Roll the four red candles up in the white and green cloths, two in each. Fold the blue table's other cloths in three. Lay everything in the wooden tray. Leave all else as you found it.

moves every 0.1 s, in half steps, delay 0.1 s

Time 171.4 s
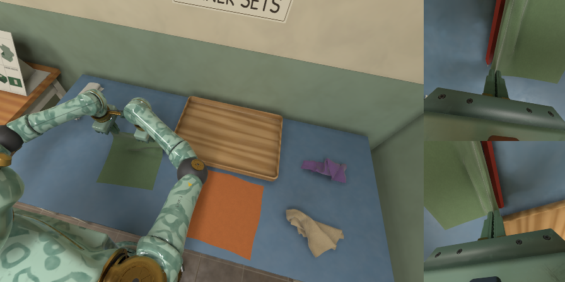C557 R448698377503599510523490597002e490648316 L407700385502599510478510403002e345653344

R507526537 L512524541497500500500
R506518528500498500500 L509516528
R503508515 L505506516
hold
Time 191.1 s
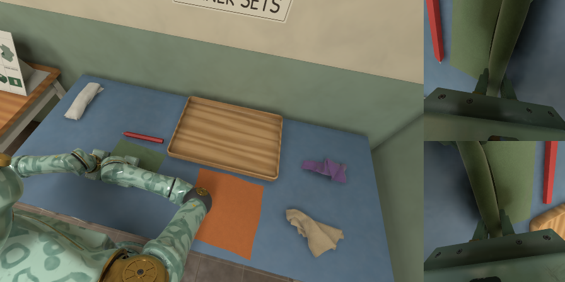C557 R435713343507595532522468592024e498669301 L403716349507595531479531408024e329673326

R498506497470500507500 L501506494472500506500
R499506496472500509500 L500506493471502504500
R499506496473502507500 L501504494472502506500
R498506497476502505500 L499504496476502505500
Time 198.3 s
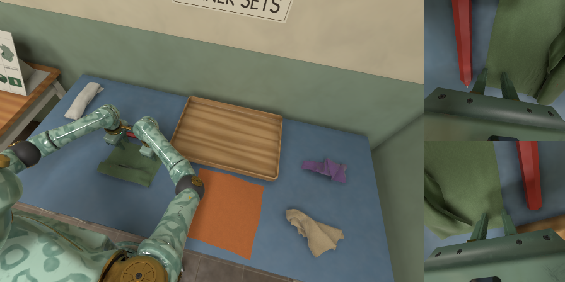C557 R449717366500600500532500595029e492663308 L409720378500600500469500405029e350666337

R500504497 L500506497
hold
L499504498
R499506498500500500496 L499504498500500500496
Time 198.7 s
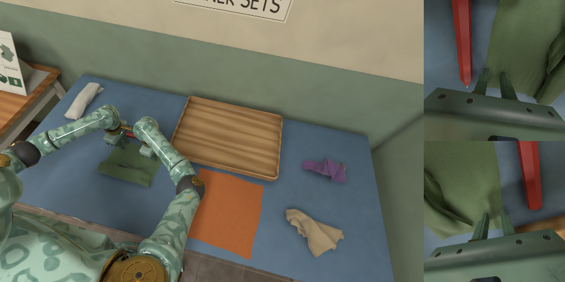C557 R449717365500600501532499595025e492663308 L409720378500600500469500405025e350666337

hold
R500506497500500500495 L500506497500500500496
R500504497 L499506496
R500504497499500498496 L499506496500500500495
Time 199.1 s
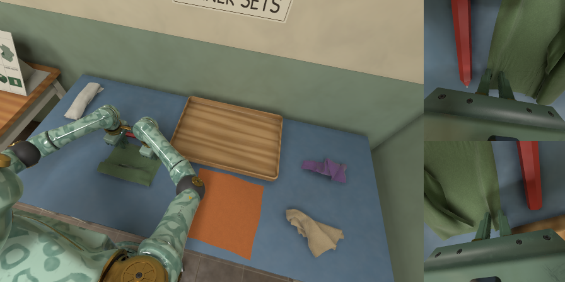C557 R449717365500600501532499595017e493663308 L409720378500600500469500405017e350666337

R499506496
R499506496500500500496 L498504497499500498497
hold
L498506497
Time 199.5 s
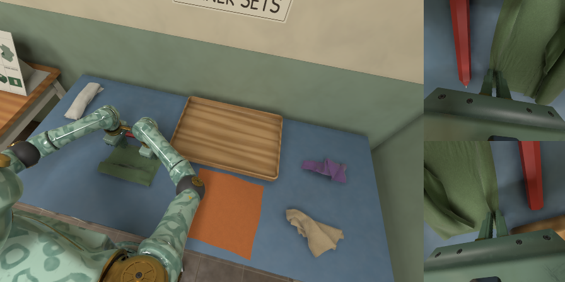C557 R449717365500600501532499595009e493663308 L409720377501600500469500405009e349666337

R502504496
hold
R500506497
hold
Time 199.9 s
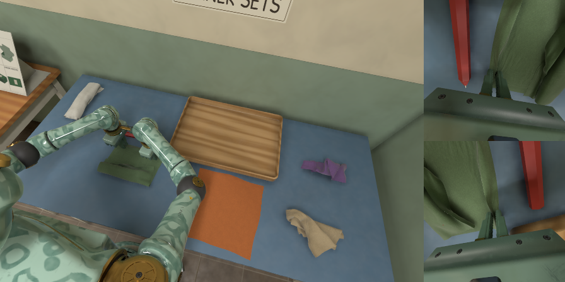C557 R449717365500600501532499595008e493663308 L409720377501600500469500405009e349666337

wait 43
R502508499497500500497 L499506498500500500497
R500506497 L499506496
hold
R500506497500500500505 L499506498498500501505
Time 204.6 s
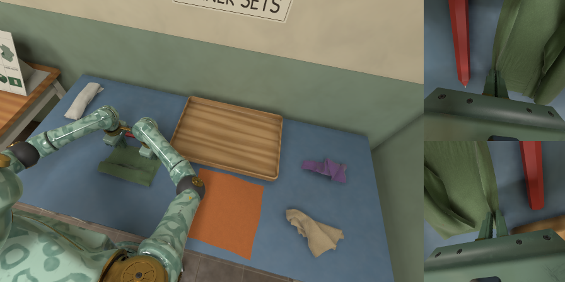C557 R449717365500600500532500595009e493663308 L409720377501600500469501405002e349666337

hold
L499506498500500500500
R502508499499500498495 L499506498500500500495
L498506497
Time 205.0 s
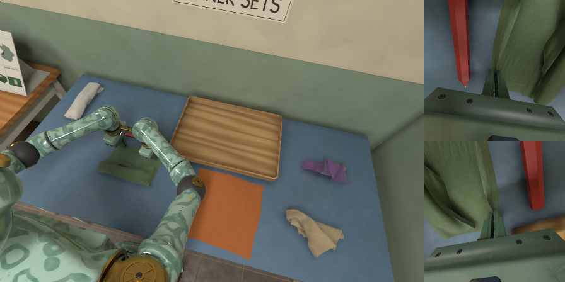C557 R448717364500600501531499595002e493663308 L409720377500600500469500405003e349666337

R502506496
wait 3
R502508499
hold
hold
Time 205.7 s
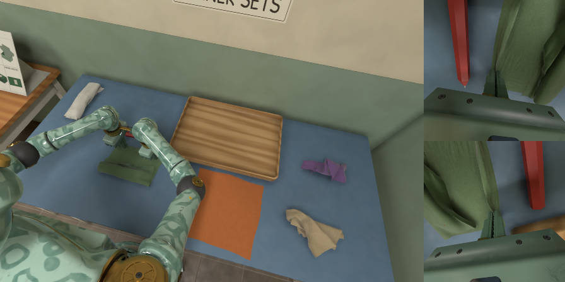C557 R448717364500600501531499595002e493663308 L409720377500600500469500405002e349666337

R502506499
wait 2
R502500499 L498500494
R500494497500498500500 L496494491500498500500
R500482497500496500500 L495484489500494500500
R499474496500494500500 L495474486500494500500
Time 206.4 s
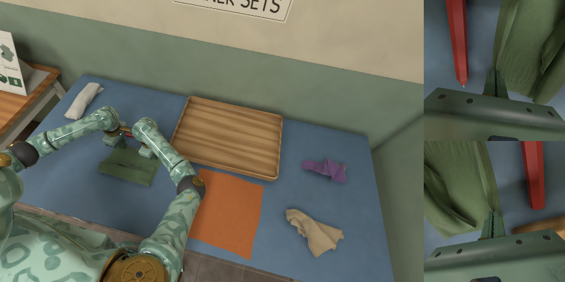C557 R448716364500600500530500595002e493663308 L409719376500600500470500405002e347666337

R499470496500492500500 L495470484498494501500
R498472494498494501500 L494472485498494501500
R497474492498494501500 L494472485500494500500
R498474491500494500500 L494474482500494500500
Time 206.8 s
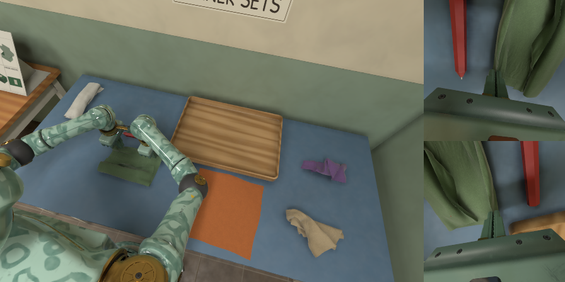C557 R448710363500600500526500597002e495660309 L408713373500600500475500403002e344664338

R497474490500496500500 L493474480
R497474490500498500500 L493474480498498501500
R495474486 L493476480
R495474484 L495476479
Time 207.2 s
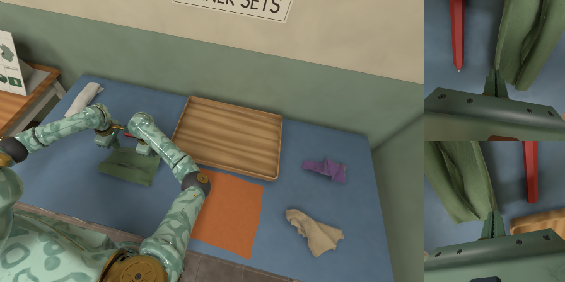C557 R447705361500600500523500597002e497657309 L406707369500600500477500403002e341661339

R495476479 L493476478
R493476478 L492476479
R491476477 L493478478
R492476476 L493478478
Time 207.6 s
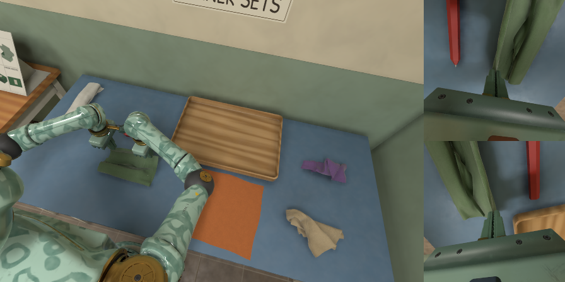C557 R446700356500600500523500597002e500655310 L405702364500600500477500403002e337658340

R492478476 L492478476
R492478476 L492480476
R492482476503500500500 L492482476500500500500
R492484476 L491484474502500499500
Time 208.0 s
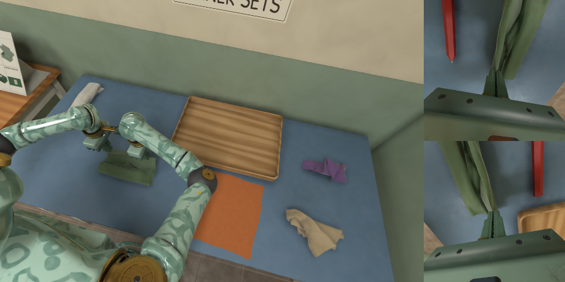C557 R444695351500600500523500597002e502652310 L403698360500600500477500403002e334655341

R491482474504500499500 L493484473504500499500e485498496
R491482474504500499500 L491486474504500499500
R493486473504500499500 L493486473504500499500
R493486473504500499500 L491486472504500499500
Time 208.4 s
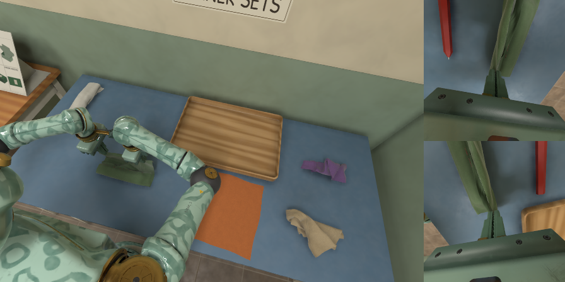C557 R442692346500600504523496597002e505650310 L401694354501600504477504403002e331653340

R491484474506498498500 L491486472504500499500
R491484474506498498500 L493486473504500499500
R492484476504500499500e502492503 L491484474506500498500
R492482476504500499500e502492503 L492482476506500498500
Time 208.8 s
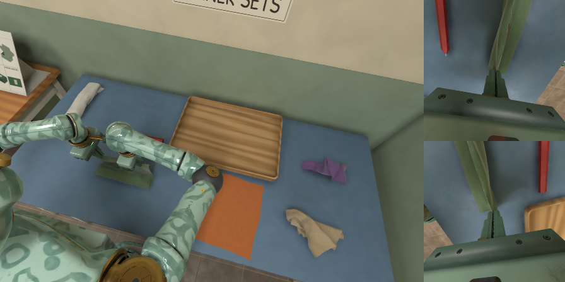C557 R441689340502600508523492597002e506647311 L400691349502600508477508403002e328651340

R492480476506500498500 L494482475504500499500
R493480478506500498500 L493482478507500500500
R493480478506500498500 L493480478507500500500
R493478478507500500500 L493480478506500498500
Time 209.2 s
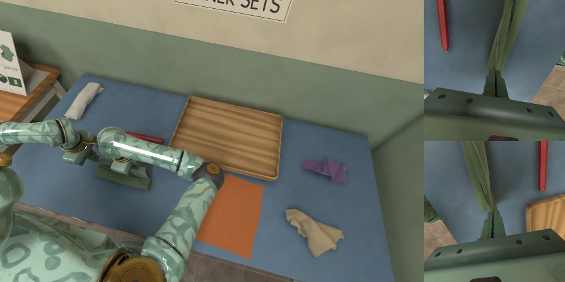C557 R439685335503599512523487597002e506643312 L398687344503599513477513404002e326648341

R493478478507500500500 L493478478506500498500
R493478478506500498500 L493480478507500500500
R493478478506500498500 L493480478507500500500
R493478478506500498500 L493478478506500498500
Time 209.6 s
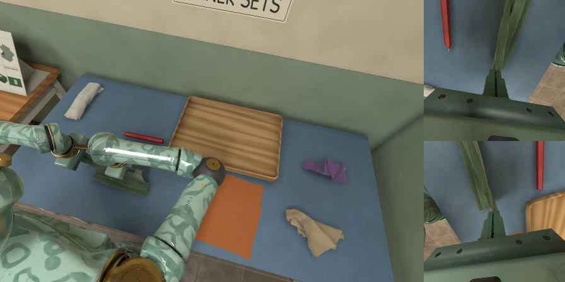C557 R438680331504598518523482596002e506638314 L397683339504598518477519404002e325644342

R493478478506500498500 L495478476506500498500
R493476478509500498500 L495480476507500500500
R493478478509500498500 L497484482e506486505
R495480479506500498500 L498490491
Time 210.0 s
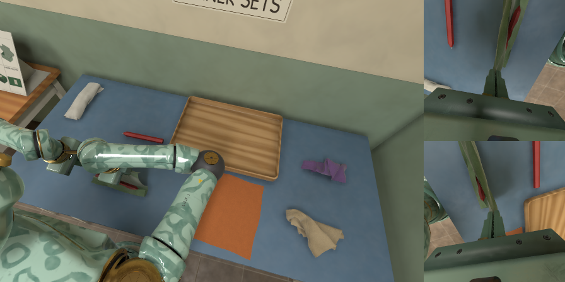C557 R437676326505597523523476594002e504631315 L396678335506597523478524406002e325639343

R496488488504500499500
L500500500502500499500
hold
R502498499
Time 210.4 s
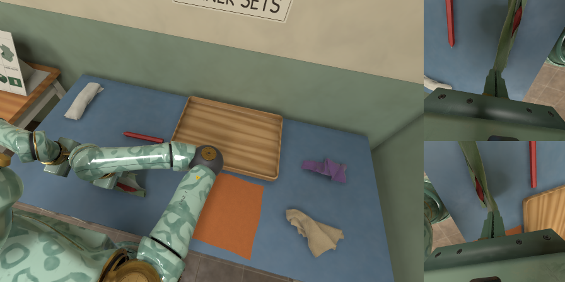C557 R436674324506596526523473594002e504629316 L396678334506597524478524406002e325639343

Re500508500
hold
hold
hold
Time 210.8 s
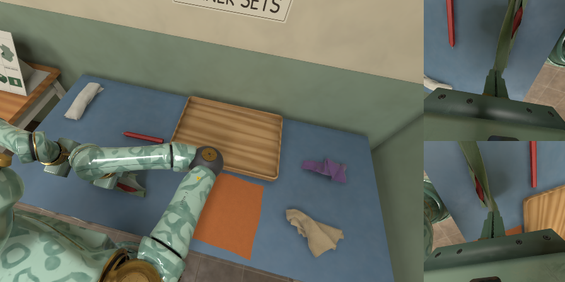C557 R436674324506596526523474594002e504630316 L396678334506597524478524406002e325639343

hold
hold
hold
hold
R500498503 L501496502
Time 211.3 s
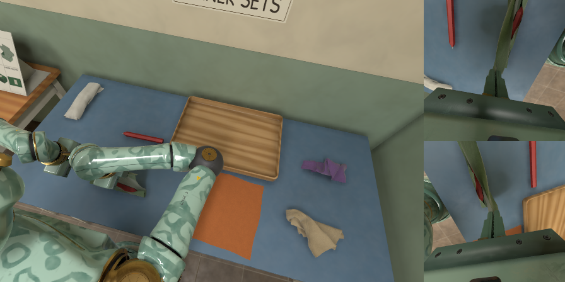C557 R436674324506596526523473594002e504630316 L396678334506597524478524406002e325639343

R500496507497498500500 L501492504498500501500
R501492512 L500488507
R502490513496500501500 L502486509
R503488515 L503484510498498501500
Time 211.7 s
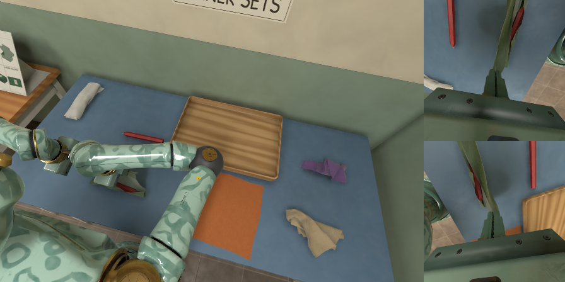C557 R436673326506597524522475594002e504629316 L396676335505597523477523405002e325637344

R503488515497500500500 L503484510
R502486513497500500500 L502484509497500500500
R501486512496500501500 L500484507
R502486509 L500484507498500501500
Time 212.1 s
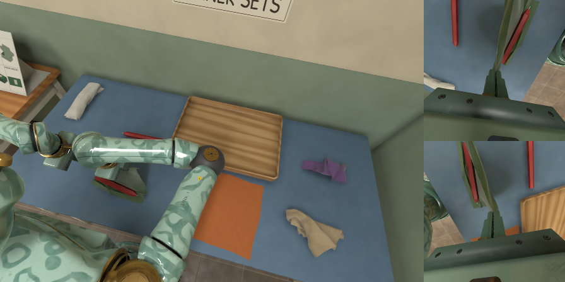C557 R437670329505598521522478595002e505628316 L396673338505598521478522405002e325635344

R503486508497500502500 L503482508498500501500
R503484508 L503482508
R500482507497500500500 L502482506497500500500
R499482506497500500500 L501482504496500501500
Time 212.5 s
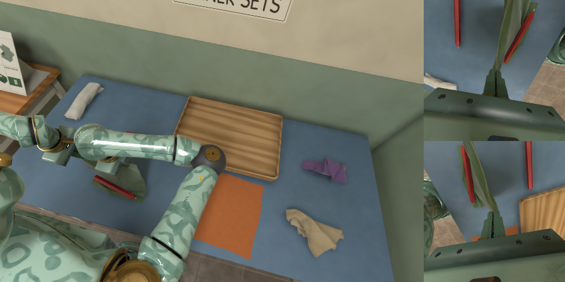C557 R438667331504598519523480595002e505625316 L397669339505598520478520405002e326631345

R501482504496500501500 L501482504
R502484503 L501486504498500501500
R501488502 L501490502
R500494500 L500494500498500501500
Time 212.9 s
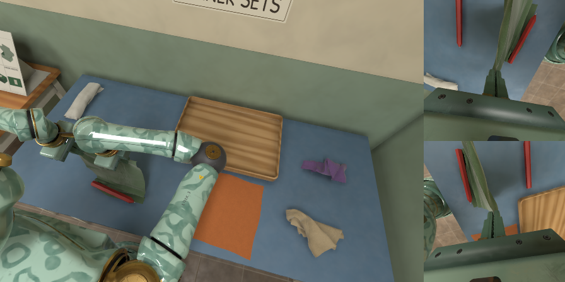C557 R438664332504598517523483596002e505623316 L397666341504598518477518404002e326629345

hold
hold
hold
hold
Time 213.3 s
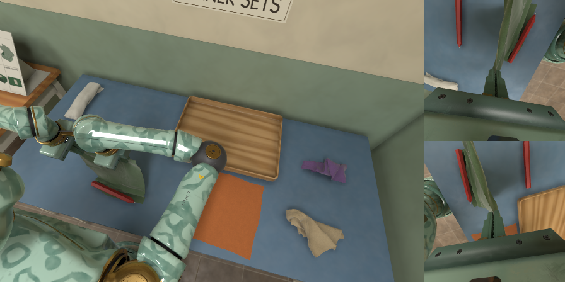C557 R438663332504598517523483596002e505623316 L397666341503598517477517404002e326628345

hold
R500500497
hold
hold
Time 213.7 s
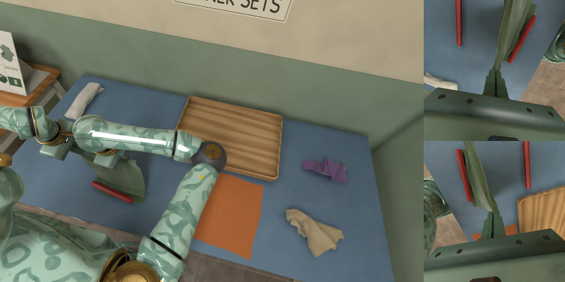C557 R438663332504598517523483596002e505623316 L397666341503598517477517404002e326628345

hold
hold
hold
R502506509498498501500 L502504509499500498500
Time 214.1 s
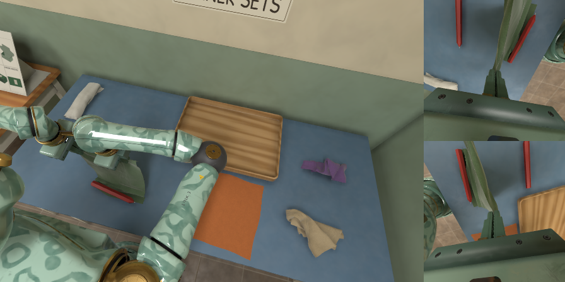C557 R438663332504598517523483596002e505623316 L397666341503598517477517404002e326628345

R503514518 L503512518497500500500
R506524528496500501500e499536498 L507522530497500500500e505534496
R509530536496500501500e496542498 L510528535496500501500e508542497
R510534537496500501500e499542496 L509532536496500501500
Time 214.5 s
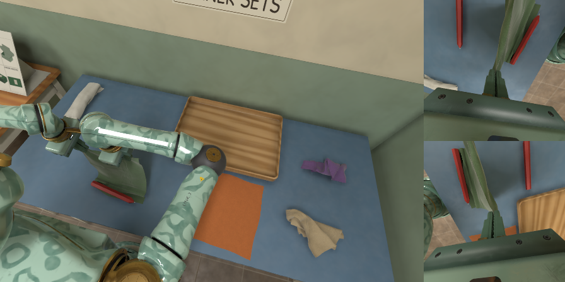C557 R439668338503599514522486597002e505630315 L398670346503599514477514404002e327635345

R509534536496500501500e496542495 L509534536496500501500
R508536534496500501500 L509536536497500500500
R508538534497500500500 L508536534497500500500
R509538533497502500500 L508538534497500500500
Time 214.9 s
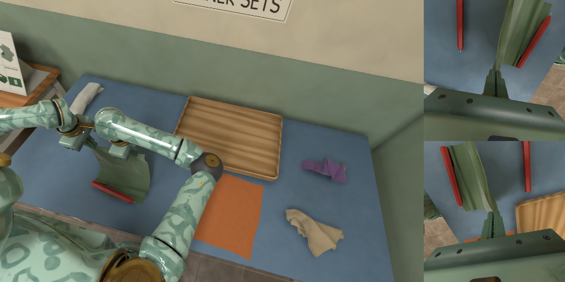C557 R440675345503599510522489597002e504636315 L400677353503599511477511403002e329641344

R508538531497500502500 L508538534497500500500
R507540530497500502500 L508538534496500501500
R507540530496500501500 L508538531
R507540530496500501500e481538494 L508538531498500501500
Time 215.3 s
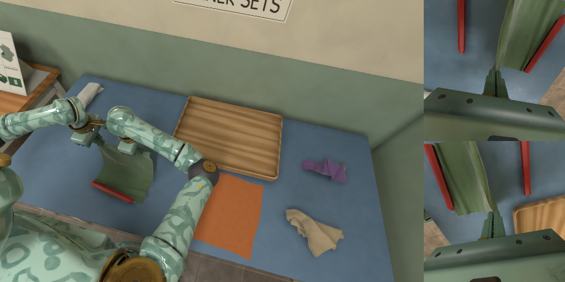C557 R442685353502600507522493597002e501645313 L402687361502600507477507403002e332649342

R507540530496500501500 L508538531497500500500
R507542530 L508538531496500501500e524534492
R507542530497500500500 L508540531
R506542528496500501500 L508540531497500500500
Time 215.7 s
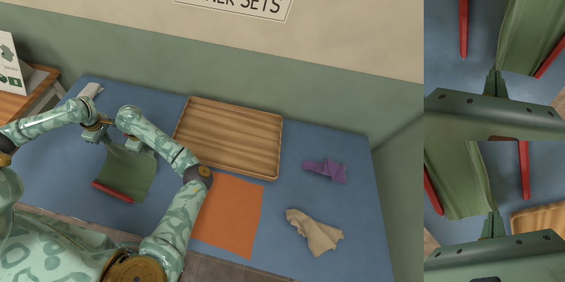C557 R444694360501600503522496597002e497653312 L404696368501600504477504403002e337656341

R507540527496500501500 L508540531497500500500
R507542527497500502500 L507540530496500501500
R507542527498500501500 L507540530
R506544528498500501500 L507542530
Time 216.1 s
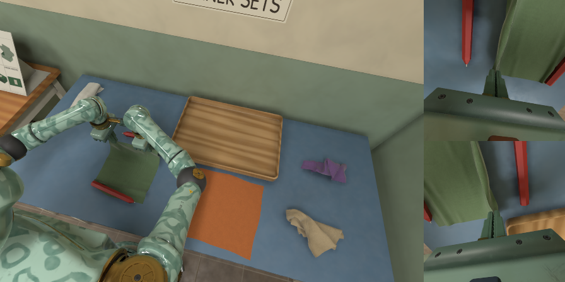C557 R445702365500600500523500597002e493656312 L405704374501600500477500403002e341660340

R506542528 L507542530500500500500
R506544525500500500500 L507542527
R505544521 L508542524
R501536512 L503536515
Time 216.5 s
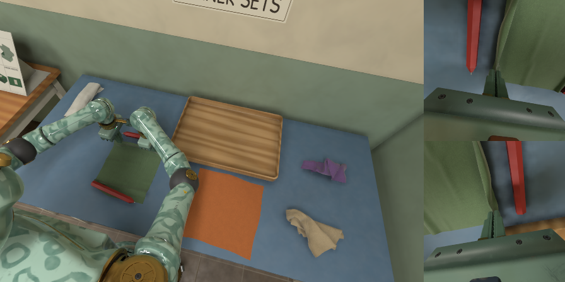C557 R447713372500600499523501597002e486659312 L407715380500600499477499403002e349665338

R500526503 L501526504
R499514498 L500512500
hold
hold
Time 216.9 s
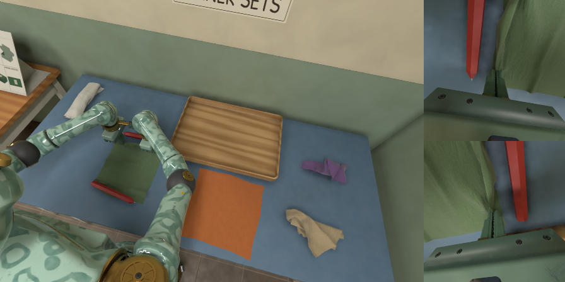C557 R447716373500600500523500597002e485660311 L407719381500600500477500403002e349666337

hold
R501498502500500500510 L501498502500498500510
R502498503499500498512 L502498503500498500512
R502498506 L504498505
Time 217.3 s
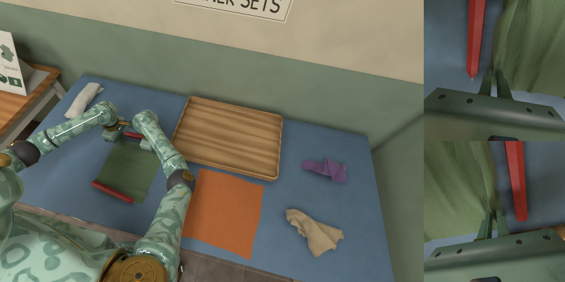C557 R447716373500600500523500597014e484660312 L407719382500600500478500403014e350666337

R502498506500500500506 L502498506501500502506
R502498506 L502498506
R501498504 L501498504
R501498502
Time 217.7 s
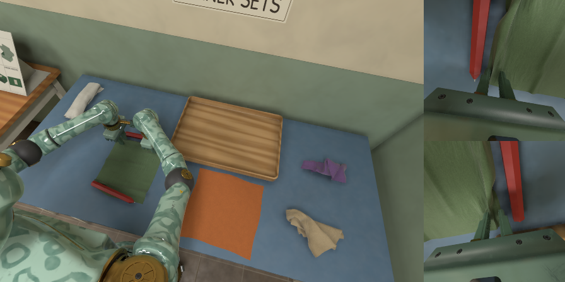C557 R448716374500600499523501597020e483659312 L407718383500600500477500403020e351665338

hold
hold
R502482499502500499503 L500482500500500500503
R502464499502502499507 L500466500500500500507
R500454497 L500456500
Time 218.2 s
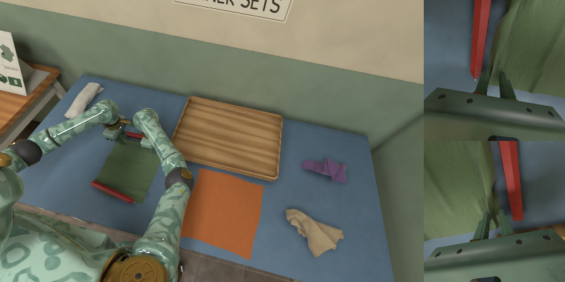C557 R448714374500600500523500597027e485658313 L407716383500600500478500403027e351664339

R498452491500500500505 L501454502500502500505
R494456475 L506460505
R490462455500500500505 L509466508499500498505
R485468436 L513472511e519488509
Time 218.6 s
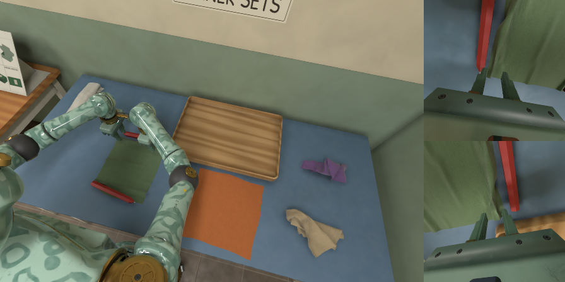C557 R447704371501600500523499597037e490657312 L408707384500600500477500403037e351660341

R483474426500500500505 L513476515500500500505
R480480418 L513482515
R480486415 L513486515
R481492420498500501500e528504487 L511492512
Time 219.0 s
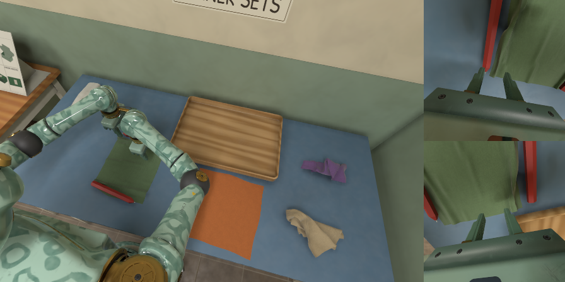C557 R443699354501600501523499597042e499657309 L411703387500600500477500403042e356657343

R483496426e522506489 L509496508
R482498429e516504491 L506498508
R482500431500500500503 L506498508500500500503
R479502431 L506498505
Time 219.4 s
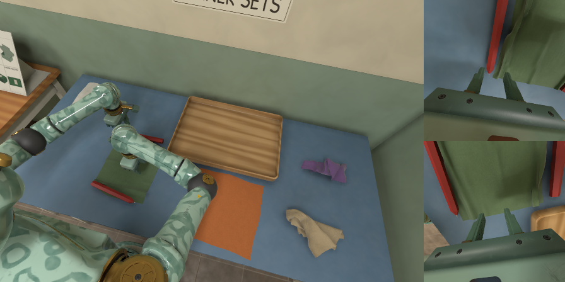C557 R439698339500600501523499597042e502658307 L413702390500600500477500403044e359656343

R481504430 L505498504
R481504430 L504498505
R479504431e496504501 L502498506
R481502444e493506500
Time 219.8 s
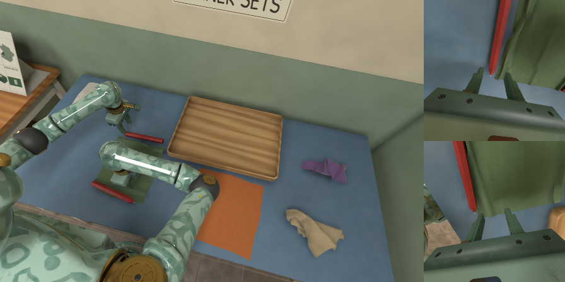C557 R435699324500600501523499597045e503658307 L414702391500600499477500403045e360655344

R488502459
R493502478
L502500499
hold
